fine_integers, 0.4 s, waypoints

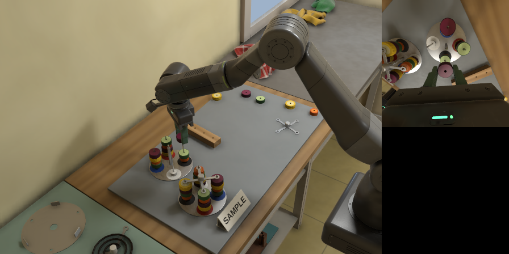R 670 115 128, 0 0 -100, 87 -50 0, 38. Base. Camera -3 862 983, 50 -59 -63, -79 -60 -6
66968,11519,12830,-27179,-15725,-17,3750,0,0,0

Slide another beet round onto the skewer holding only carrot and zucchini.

66942,11497,10457,-27179,-15724,-30,2948,40,-3,1
